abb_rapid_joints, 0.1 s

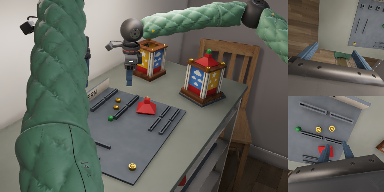R joints 112 36 -113 90 -72 81 13, 862 -179 104, -1 0 -100, 59 -81 0, 39. L joints 118 59 -90 105 111 -109 49, 687 363 340, 0 0 -100, 0 -100 0, 110. Torso joints 530. Base. Camera 216 852 709, 42 -77 -48, -85 -52 8
T_ROB_R: MoveAbsJ [111.9,35.7,-112.8,89.8,-72.3,80.9,12.9], vmax, fine, tool0;
T_ROB_R: g_MoveTo 39.0;
T_ROB_L: MoveAbsJ [118.4,59.3,-90.1,104.5,110.5,-109.3,48.7], vmax, fine, tool0;
T_ROB_L: g_MoveTo 110.0;
Set_torso [529.9];
Set_base [0.0,0.0,0.0];

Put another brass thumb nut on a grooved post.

T_ROB_R: MoveAbsJ [108.6,33.1,-112.1,86.9,-73.8,79.0,6.1], vmax, fine, tool0;
T_ROB_L: MoveAbsJ [118.4,59.3,-90.1,104.6,110.6,-109.3,48.8], vmax, fine, tool0;
Set_base [0.0,-0.1,0.0];
